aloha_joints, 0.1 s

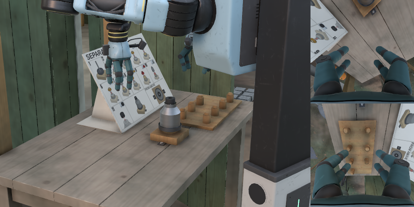R joints 94 50 -106 113 88 -77 39, 431 -177 180, 0 0 -100, 91 41 0, 60, tips 19 -38 131, 19 38 131, -19 38 131, -19 -38 131. L joints 106 53 -115 121 -88 75 -130, 400 182 200, -1 0 -100, -96 27 1, 60, tips 19 38 131, 19 -38 131, -19 -38 131, -19 38 131. Torso joints 806. Base. Camera -805 993 640, 74 -59 -33, -62 -78 0
[1.851, 0.916, -2.013, 2.110, -1.531, 1.301, -2.266, 0.54, 0.019, 0.038, 0.131, 0.019, -0.038, 0.131, -0.019, -0.038, 0.131, -0.019, 0.038, 0.131, 1.646, 0.865, -1.849, 1.964, 1.532, -1.351, 0.672, 0.54, 0.019, -0.038, 0.131, 0.019, 0.038, 0.131, -0.019, 0.038, 0.131, -0.019, -0.038, 0.131, 0.806, 0.000, 0.000, 0.000]

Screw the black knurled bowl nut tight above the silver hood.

done
